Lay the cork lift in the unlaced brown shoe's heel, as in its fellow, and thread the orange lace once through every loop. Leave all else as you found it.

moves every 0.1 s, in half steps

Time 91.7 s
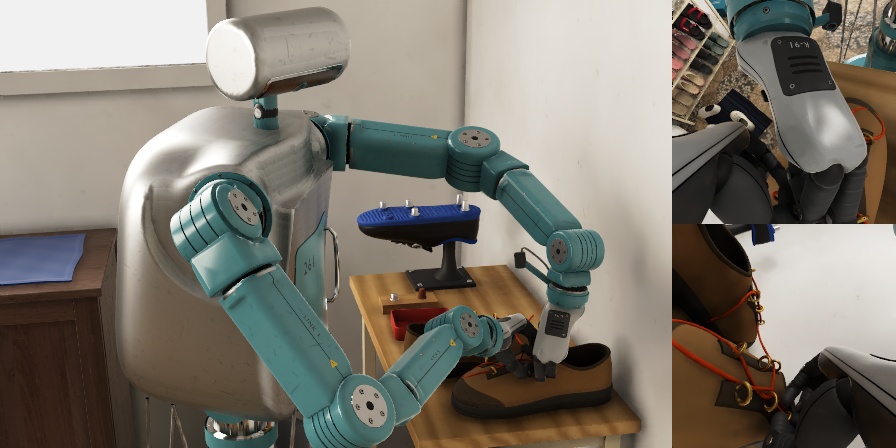C519 R580686597563578507541459582001t518535606i518559608m506543574e501659514 L584686595509585553532448579000t518461607i519449609m507455563e559609647

Ri501495500
Ri501495499
Ri501495499
Rt500501500i500495500
Rt500502500i500496500
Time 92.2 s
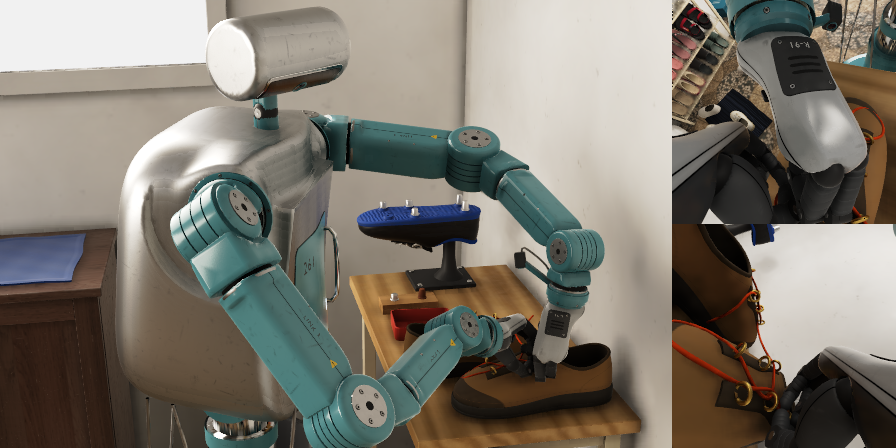C519 R580686597563578507541459582000t518538607i519553608m506543574e501659514 L584686595509585553532448579000t518461607i519449609m507455563e559609647

Rt500504500i501495499
Rt500505500
Rt500501499i500499499
Rt500503498i500496498m500500499
Rt500505496i501494496m500500497
Rt501507496i502492496
Rt500506497i501494497
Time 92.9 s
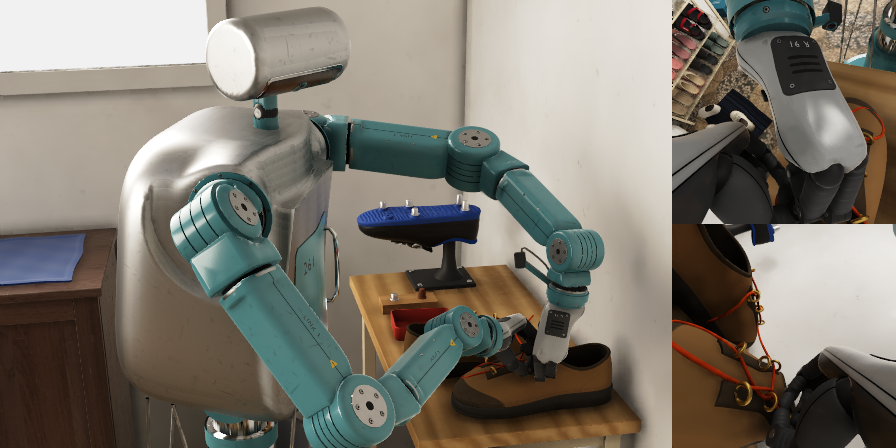C519 R580686597563578507541459582000t518539606i520552608m506544572e501659514 L584686595509585553532448579000t518461607i519449609m507455563e559609647

Rt500501498i500500498m500500501
Rt499496499i498506499m500500502
Rt500494500i499508500m500500502
Rt500494501i499508501m500500502
